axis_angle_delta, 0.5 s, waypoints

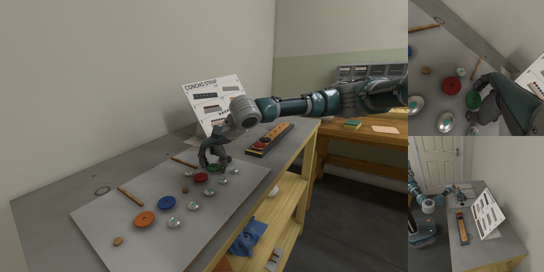R 538 -284 23, 2 0 -100, 98 -21 2, 57, tips 15 11 124, 24 83 126, 6 82 126, -10 40 66, -21 39 60. Base. Camera 283 194 352, 47 -80 -37, -88 -47 -9

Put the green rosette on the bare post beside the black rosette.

position: 0.0 0.0 0.1; rotation: -0.33 0.86 -0.38 0.4; gripper: 4.1; thumb: 0.1 0.8 0.0; index: 0.0 -0.9 0.0; middle: 0.0 -1.0 0.0; ring: 0.0 0.0 0.0; little: 0.0 0.0 0.0
base: 0.0 -0.1 0.0
